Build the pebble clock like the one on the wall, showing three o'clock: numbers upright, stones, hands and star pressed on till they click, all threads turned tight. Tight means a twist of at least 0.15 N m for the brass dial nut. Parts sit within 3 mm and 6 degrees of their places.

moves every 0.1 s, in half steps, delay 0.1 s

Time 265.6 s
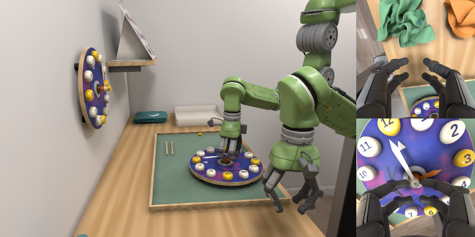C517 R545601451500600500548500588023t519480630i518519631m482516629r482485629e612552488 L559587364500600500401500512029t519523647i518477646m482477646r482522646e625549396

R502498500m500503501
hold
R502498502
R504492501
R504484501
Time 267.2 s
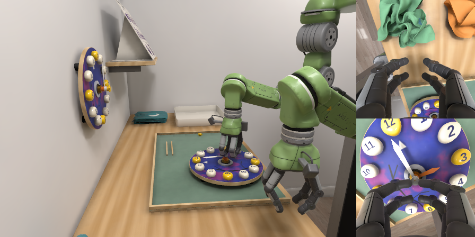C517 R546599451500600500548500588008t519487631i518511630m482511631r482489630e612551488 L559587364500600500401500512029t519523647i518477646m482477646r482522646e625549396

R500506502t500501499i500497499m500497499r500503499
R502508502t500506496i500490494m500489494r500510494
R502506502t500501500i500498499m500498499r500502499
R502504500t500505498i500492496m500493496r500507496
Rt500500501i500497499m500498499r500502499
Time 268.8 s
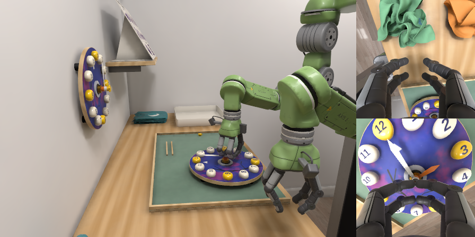C517 R545600450500600500560500580000t519492627i518508627m482508629r482492629e611552488 L559587364500600500401500512029t519523647i518477646m482477646r482522646e625549396

hold
R502504502t500497503i500504503m500502502r500498501
R507512503t500501502i500499501m500497500r500503499
R509524504m500497499
R511530506t500501501
R511532506i500498501r500503499
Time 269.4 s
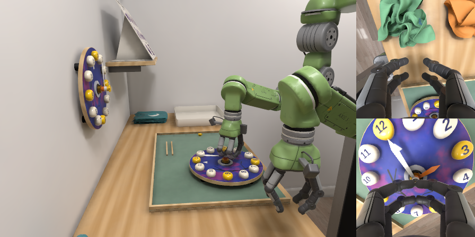C517 R545601450498600500560501580001t519491627i518508627m482507629r482493629e612552488 L560586364500600500401500512029t519523647i518477646m482477646r482522646e625549396

R511534506t500502501m500497498
R511534506i500497501m500496498r500504498
Rt500503502i500496501r500504498
Rt500504502i500495501m500495497r500505497
Rm500494497r500506497
Rt500505501i500494500m500494496r500506496
R511528506
R507510505t500500503i500498502m500498498r500501498
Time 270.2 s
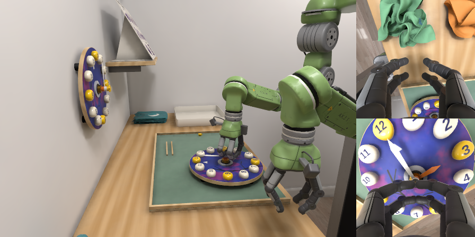C517 R545601450497600500560501580000t518492625i518508625m482506628r482494628e612553488 L560586364500600500401500512029t519523647i518477646m482477646r482522646e625549396

R502492502t500492504i500507504m500508501r500492501
R502486500t500487505i500514504m500514502r500485502
R502482500t500486505i500514504m500514503r500486503
R504476501t500493501i500509502
R502476508
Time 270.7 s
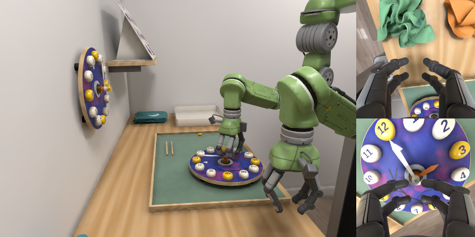C517 R545597450500600500560500580026t519478631i518520630m482520631r482480631e611551488 L559587364500600500401500512029t519523647i518477646m482477646r482522646e625549396

R495484536500508500500
R487498568500516500500m500501500r500499500
R482506593500522500500
R479510608500528500500
R478512613500528500500
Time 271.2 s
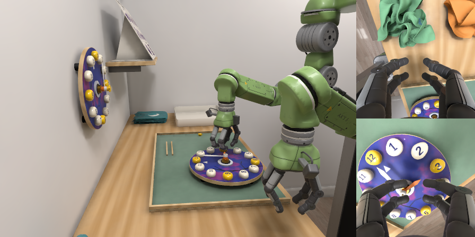C517 R542596466500600500570500571027t519478630i518522631m482522631r482478631e612551492 L559587364500600500401500512029t519523647i518477646m482477646r482522646e625549396

R479512615500528500500
R479514615502528500500
R478514613502528502500
R478516613502528502500
R478514613502528500500
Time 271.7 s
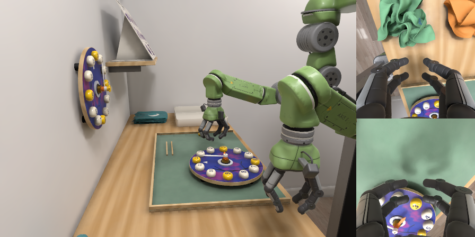C517 R536600497500600499587500550027t519478630i518522631m482522631r482478631e612553501 L559587364500600500401500512029t519523647i518477646m482477646r482522646e625549396

R478516613502528500500
R477516615502528502500
R478516613502528502500
R479516606502526502500
R483516587502522502500
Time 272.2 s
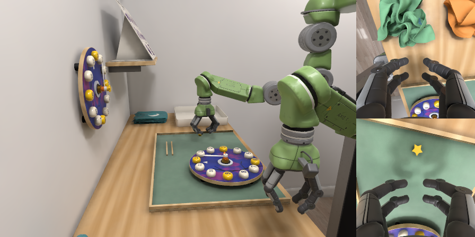C517 R529606531500600500597500522027t519478630i518522631m482522631r482478631e603553513 L559586365500600500401500512029t519523647i518477646m482477646r482522646e625549396

R487514564500516502500
R493512534500508500500
R500510508
R502506498502500502500
R502504498
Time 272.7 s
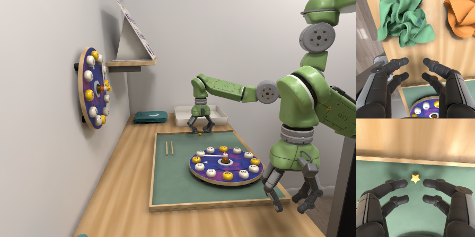C517 R527609540501600499599500515027t519478630i518522631m482522631r482478631e599553517 L559586365500600500401500512029t519523647i518477646m482477646r482522646e625549396

hold
hold
R502498500
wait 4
R504498497
hold
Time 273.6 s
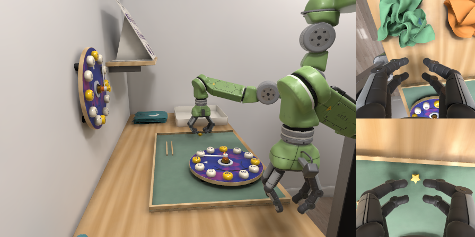C517 R527609540500600500599500515027t519478630i518522631m482522631r482478631e600554516 L559586365500600500401500512029t519523647i518477646m482477646r482522646e625549396

R502498500
hold
hold
R502514500500502500500
R502528498
R502528498500502500500
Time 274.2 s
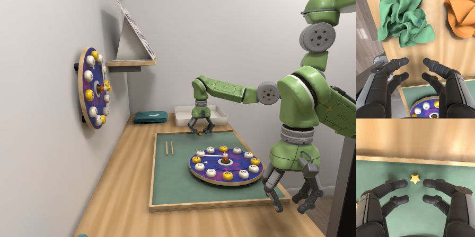C517 R527612540500600500599500514027t519478630i518522631m482522631r482478631e600554516 L559586365500600500401500512029t519523647i518477646m482477646r482522646e625549396

R502522498
R502516500
R502508500
hold
hold
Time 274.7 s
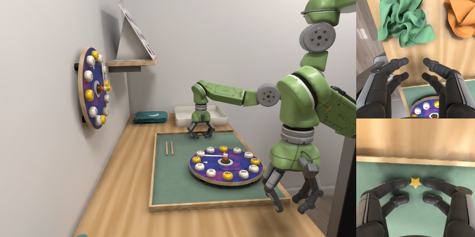C517 R527616539500600500599500513027t519478630i518522631m482522631r482479631e600556516 L559586365500600500401500512029t519523647i518477646m482477646r482522646e625549396

hold
Rt500506500i500494500m500494500r500506500
Rt500511500i500489500m500489500r500511500
Rt500502499i500497499m500497499r500503499
Rt500501498i500495497m500497497r500503497
Rt500503497i500492495m500496496r500504496
Ri500493496
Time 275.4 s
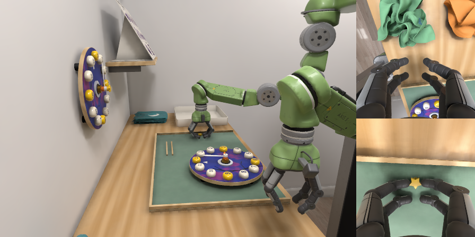C517 R527616539500600500599500513020t519482630i518518630m482516629r482485629e600556516 L559587365500600500401500512029t519523647i518477646m482477646r482522646e625549396

Rt500504499i500495499m500498500r500502500
Rt500502500i500497500m500502502r500498502
hold
Rt500503500i500496499m500501501r500499501
Rt500504498i500495498m500499499r500501499
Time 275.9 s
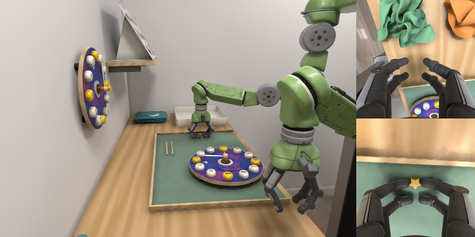C517 R527616539500600500599500513018t519483630i518517630m482514629r482487629e600556516 L559586365500600500401500512029t519523647i518477646m482477646r482522646e625549396

Ri500494498m500498499r500502499
Rt500505498i500493497m500497498r500503498
Ri500492497m500497499r500503499
Rt500505498m500497499r500503499
R504492491500502500500t500507497i500490496m500496499r500504499
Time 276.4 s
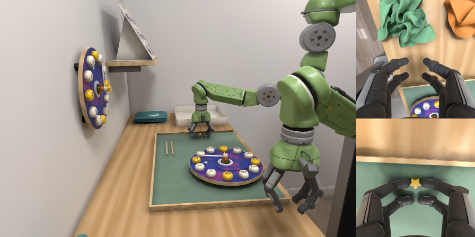C517 R527616539500600500599500513018t519483630i518517630m482511627r482490627e600556516 L559586365500600500401500512029t519523647i518477646m482477646r482522646e625549396

R507476472500504500500t500507498
R509464443500510500500t500505499i500493498m500501501r500499501
R514464409500516500500m500503502r500497502
R518468388500520500500m500502501r500498501
R518470380498522500500t500506497i500491496m500499500r500501500
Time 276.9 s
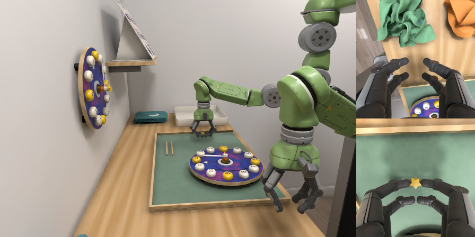C517 R529609524500600501600500504017t519484631i518517631m482510628r482491628e604556511 L559586365500600500401500512029t519523647i518477646m482477646r482522646e625549396

R516472380498522500500i500490495m500498499r500502499
R517472382498522498500t500507496i500489495m500497499r500503499
R519474382498522498500
R519474382500522500500
R519474382500522500500
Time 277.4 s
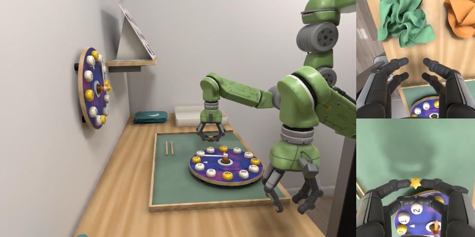C517 R534602491500600501599500483017t519484631i518517631m482508627r482493627e608557501 L559587365500600500401500512029t519523647i518477646m482477646r482522646e625549396

R518472380498520498500
R519474382498520498500
R519476384498522500500
R517482394498520500500
R513486414498516500500
